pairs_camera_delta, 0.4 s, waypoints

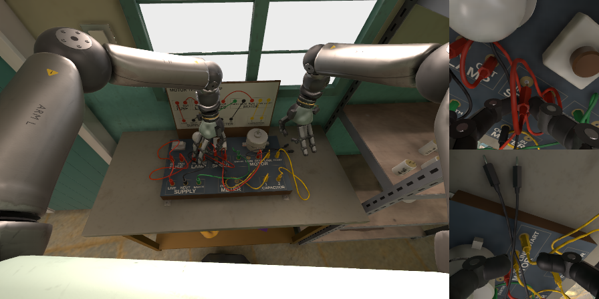R 256 -44 707, -15 77 63, 52 60 -61, 23, tips 0 -21 129, 23 101 131, 0 19 131, -23 99 133. L -40 3 707, 6 76 65, 84 -39 38, 5, tips 0 12 144, 23 -78 145, 0 -11 146, -23 -78 145. Base. Head 2 53. Camera 663, 0 -60 -80

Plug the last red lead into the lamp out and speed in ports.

R: position x=+32 y=-1 z=+87 rotation rx=+7.6 ry=+5.8 rz=-12.5 grip=+1 thumb thumb_x=+0 thumb_y=+0 thumb_z=+0 index index_x=+0 index_y=+2 index_z=-2 middle middle_x=+0 middle_y=+0 middle_z=+0 ring ring_x=+0 ring_y=+3 ring_z=-3 | L: position x=+0 y=+0 z=+0 rotation rx=+0.1 ry=+0.1 rz=+0.0 grip=-5 thumb thumb_x=+0 thumb_y=-27 thumb_z=-15 index index_x=+0 index_y=+0 index_z=+0 middle middle_x=+0 middle_y=+39 middle_z=-27 ring ring_x=+0 ring_y=-1 ring_z=-1 | base forward=+0 left=+0 turn_left=+0.0
